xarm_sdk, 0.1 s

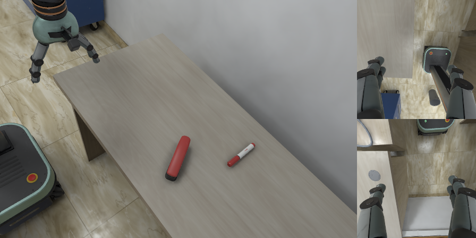R 544 -237 985, 0 0 -100, 0 100 0, 126, tips 0 -75 146, 12 74 147, -12 74 147. L 326 352 1026, 0 0 -100, 0 -100 0, 126, tips 0 75 145, 12 -74 147, -12 -74 147. Camera 803 208 1504, -34 47 -81, 64 75 17
right.set_servo_cartesian([544.2, -236.8, 985.1, -179.9, -0.2, 180.0])
right.set_gripper_position(850)
right.move_thumb(0.0, -74.9, 145.6)
right.move_index(11.5, 73.6, 146.7)
right.move_middle(-11.5, 73.6, 146.7)
left.set_servo_cartesian([326.2, 352.3, 1026.4, 179.9, 0.1, 0.0])
left.set_gripper_position(850)
left.move_thumb(0.0, 75.1, 145.4)
left.move_index(11.5, -74.1, 146.5)
left.move_middle(-11.5, -74.1, 146.5)

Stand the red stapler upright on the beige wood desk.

right.set_servo_cartesian([544.0, -236.5, 966.3, -180.0, -0.1, 180.0])
left.set_servo_cartesian([325.4, 352.5, 1007.2, 180.0, 0.1, 0.0])
